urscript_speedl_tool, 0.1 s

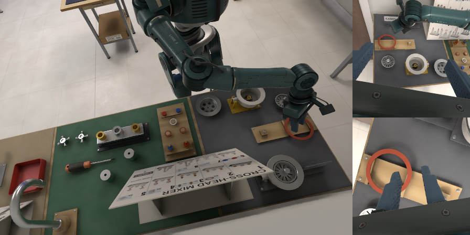R 365 654 291, 25 92 -31, -74 -3 -68, 31. L 331 330 606, -7 58 -81, -100 -1 8, 110. Base. Camera 763, -10 88 47, 99 11 0

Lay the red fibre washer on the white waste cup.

speedl(in_tool([-0.026, 0.014, 0.104, 0.05, 0.00, -0.09]), a=5) # right
rq_move(182) # right
speedl(in_tool([0.000, 0.000, 0.000, 0.00, 0.00, 0.00]), a=5) # left
rq_move(0) # left
set_base([0.000, 0.000, 0.00])
